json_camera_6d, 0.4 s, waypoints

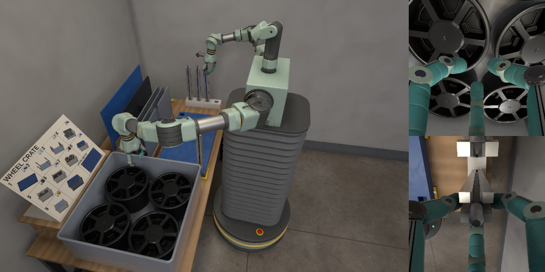R 26 -462 1896, -13 70 70, 66 -46 59, 20, tips 0 -25 146, 21 12 146, -4 2 145. L -338 116 1277, 2 73 68, 90 -31 30, 29, tips 0 23 146, 20 -11 147, -20 -11 147. Base. Camera 1892, -3 -73 -68
{"right": {"position": [0.026, -0.462, 1.896], "rotation": [-0.740, -0.537, 0.405, 0.660, -0.464, 0.591], "gripper": 0.020, "thumb": [0.000, -0.025, 0.146], "index": [0.021, 0.012, 0.146], "middle": [-0.004, 0.002, 0.145]}, "left": {"position": [-0.338, 0.116, 1.277], "rotation": [-0.432, -0.605, 0.669, 0.902, -0.309, 0.303], "gripper": 0.029, "thumb": [0.000, 0.023, 0.146], "index": [0.020, -0.011, 0.147], "middle": [-0.020, -0.011, 0.147]}, "base": [0.000, 0.000, 0.000]}

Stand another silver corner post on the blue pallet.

{"right": {"position": [0.026, -0.476, 1.883], "rotation": [-0.740, -0.537, 0.405, 0.660, -0.464, 0.591], "gripper": 0.018, "thumb": [0.000, 0.005, 0.129], "index": [-0.014, -0.009, 0.119], "middle": [0.026, -0.014, 0.116]}, "left": {"position": [-0.338, 0.116, 1.277], "rotation": [-0.432, -0.605, 0.669, 0.902, -0.309, 0.303], "gripper": 0.030, "thumb": [0.000, 0.023, 0.146], "index": [0.020, -0.012, 0.146], "middle": [-0.020, -0.012, 0.146]}, "base": [0.000, 0.000, 0.000]}
